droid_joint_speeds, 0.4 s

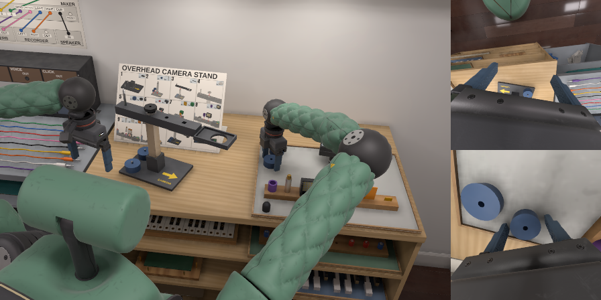R joints 117 19 -127 82 -59 69 86, 892 -55 24, 0 0 -100, -62 -79 0, 74. L joints 139 73 -100 141 128 -102 72, 393 300 237, 0 0 -100, 0 100 0, 110. Torso joints 472. Base. Camera -276 -446 966, 72 36 -59, 45 -89 2

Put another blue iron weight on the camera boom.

[0.00, 0.00, 0.00, -0.01, 0.00, 0.01, 0.00, 0.69, 0.00, 0.00, 0.00, 0.00, 0.00, 0.00, 0.00, 0.00, 0.000, 0.000, 0.000, 0.000]
